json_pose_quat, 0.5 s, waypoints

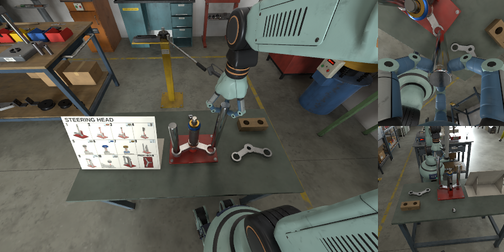R 336 -10 372, 0 0 -100, -8 -100 0, 28, tips 0 -23 132, 18 11 132, -19 11 132. Base. Camera 45 193 734, 57 -14 -81, -24 -97 0
{"arm": {"position": [0.336, -0.010, 0.372], "rotation": [0.002, 0.999, -0.038, 0.001], "gripper": 0.028, "thumb": [0.000, -0.023, 0.132], "index": [0.018, 0.011, 0.132], "middle": [-0.019, 0.011, 0.132]}, "base": [0.000, 0.000, 0.000]}

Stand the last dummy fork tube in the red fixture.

{"arm": {"position": [0.333, 0.002, 0.359], "rotation": [-0.001, 0.999, -0.039, 0.001], "gripper": 0.013, "thumb": [0.000, -0.004, 0.119], "index": [-0.005, -0.005, 0.110], "middle": [0.003, -0.005, 0.112]}}
